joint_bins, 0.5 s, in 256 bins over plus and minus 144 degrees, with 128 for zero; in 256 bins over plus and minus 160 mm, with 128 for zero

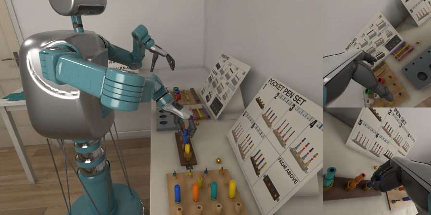R joints 91 45 -106 125 -144 94 -61, 470 -221 76, 7 -3 -100, 84 -53 7, 2, tips 15 39 124, 23 50 123, 7 64 126. L joints 52 48 -23 144 52 -115 56, 409 238 225, 0 0 -100, -100 0 0, 96, tips 15 12 123, 21 -106 124, 4 -106 125. Torso joints 286. Base. Camera 388 -909 492, 0 92 -40, 100 -3 -7

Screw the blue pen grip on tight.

137 110 119 103 166 135 168 0 128 129 127 128 128 128 127 127 127 128 128 128 128 128 128 128 255 128 128 128 128 128 128 128 128 128 128 128 128 128
